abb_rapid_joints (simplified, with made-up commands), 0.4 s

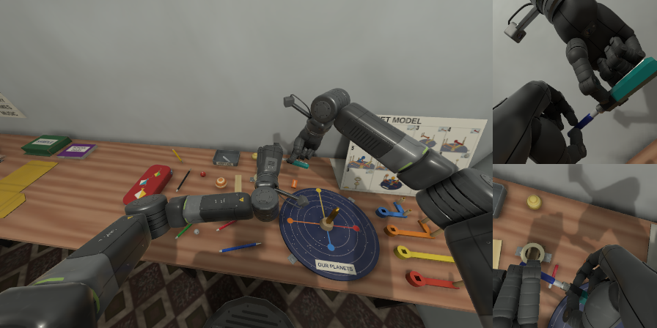R joints 88 24 -69 76 77 -92 70, 563 -69 155, -44 35 -82, 83 -19 -53, 4, tips 17 33 107, 18 59 109, 7 45 63, -10 43 56, -21 42 51. L joints 62 17 -79 105 -34 -82 72, 587 -3 164, 83 11 -55, -56 14 -81, 0, tips 18 -35 106, 19 -54 108, 7 -44 66, -10 -42 59, -21 -41 53. Torso joints 215. Head 9 38. Camera 139 12 554, 70 12 -70, 15 -99 -2
T_ROB_R: MoveAbsJ [87.6,24.1,-69.0,76.2,77.4,-91.6,69.9], v10, fine, tool0;
T_ROB_R: g_MoveTo 3.8;
T_ROB_R: Set_thumb [17.5,33.4,107.2];
T_ROB_R: Set_index [18.1,59.0,108.9];
T_ROB_R: Set_middle [6.5,45.3,62.7];
T_ROB_R: Set_ring [-10.0,43.3,56.4];
T_ROB_R: Set_little [-21.4,41.6,51.3];
T_ROB_L: MoveAbsJ [61.6,17.2,-78.5,105.1,-34.3,-81.8,72.1], v10, fine, tool0;
T_ROB_L: g_MoveTo 0.0;
T_ROB_L: Set_thumb [17.7,-34.9,106.4];
T_ROB_L: Set_index [18.7,-54.4,108.4];
T_ROB_L: Set_middle [6.9,-44.5,66.0];
T_ROB_L: Set_ring [-9.8,-42.3,59.2];
T_ROB_L: Set_little [-21.3,-40.9,53.1];
Set_torso [215.1];
Set_head [8.6,37.7];

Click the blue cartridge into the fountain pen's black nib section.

T_ROB_R: g_MoveTo 0.0;
T_ROB_R: Set_thumb [21.0,57.4,89.3];
T_ROB_R: Set_index [23.6,35.6,91.2];
T_ROB_R: Set_middle [6.5,45.4,62.7];
T_ROB_R: Set_ring [-10.1,43.5,56.0];
T_ROB_R: Set_little [-21.0,41.7,51.4];
T_ROB_L: MoveAbsJ [61.5,16.6,-78.6,104.8,-34.5,-82.0,72.0], v20, fine, tool0;
T_ROB_L: g_MoveTo 0.2;
T_ROB_L: Set_thumb [18.0,-38.2,104.6];
T_ROB_L: Set_index [19.7,-50.5,106.5];
T_ROB_L: Set_middle [6.9,-44.5,66.2];
T_ROB_L: Set_ring [-9.8,-42.3,59.3];
T_ROB_L: Set_little [-21.6,-40.8,52.2];
